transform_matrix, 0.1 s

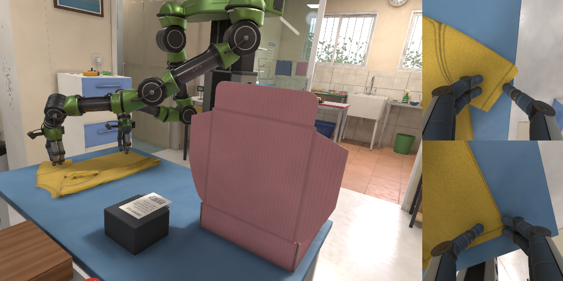R 325 -213 768, 0 0 -100, -16 -99 0, 30, tips 0 -24 145, 12 23 147, -12 23 146. L 615 -229 768, 0 0 -100, 9 -100 0, 34, tips 0 26 145, 12 -25 147, -12 -25 147. Base. Camera 880 909 1188, -68 -68 -28, -72 69 8
right matrix: 0.986 -0.164 0.002 0.325 -0.164 -0.986 -0.002 -0.213 0.003 0.002 -1.000 0.768; gripper: 0.030; thumb: 0.000 -0.024 0.145; index: 0.012 0.023 0.147; middle: -0.012 0.023 0.146
left matrix: 0.996 0.092 0.001 0.615 0.092 -0.996 -0.001 -0.229 0.001 0.001 -1.000 0.768; gripper: 0.034; thumb: 0.000 0.026 0.145; index: 0.012 -0.025 0.147; middle: -0.012 -0.025 0.147
base: 0.000 0.000 0.000

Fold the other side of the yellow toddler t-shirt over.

right matrix: 0.987 -0.163 -0.001 0.324 -0.163 -0.987 -0.005 -0.213 0.000 0.006 -1.000 0.765; gripper: 0.029; thumb: 0.000 -0.022 0.146; index: 0.012 0.020 0.147; middle: -0.012 0.021 0.147
left matrix: 0.996 0.092 -0.001 0.614 0.092 -0.996 0.002 -0.228 -0.001 -0.002 -1.000 0.764; thumb: 0.000 0.025 0.145; index: 0.012 -0.023 0.146; middle: -0.012 -0.023 0.147
